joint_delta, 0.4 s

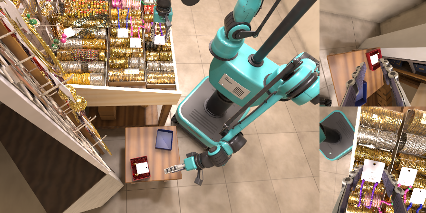R joints 49 2 128 4 90 -93, 287 -448 872, 5 5 -100, 70 -72 0, 54. L joints -6 60 154 24 56 52, 711 21 662, 52 -39 -76, 61 -46 65, 41. Torso joints 31. Camera 896 -23 1617, -38 -21 -90, -65 75 10

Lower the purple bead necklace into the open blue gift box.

R503414293550516437490 L571497504539531425500
